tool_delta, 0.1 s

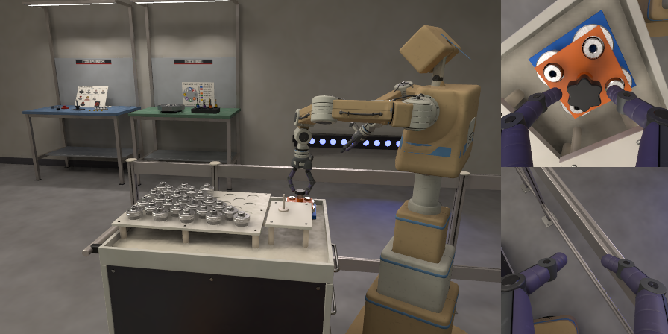R 519 462 1970, -48 74 47, 70 0 71, 38, tips 0 -28 146, 0 27 147. L 212 523 1480, 0 100 1, 80 1 -60, 51, tips 0 34 146, 0 -33 146. Base. Camera 623, 0 27 96, 100 0 0

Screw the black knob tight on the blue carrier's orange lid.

R500500500500500500499t500500500i500500500 L500500500500500500494t500495500i500505500 B500500500
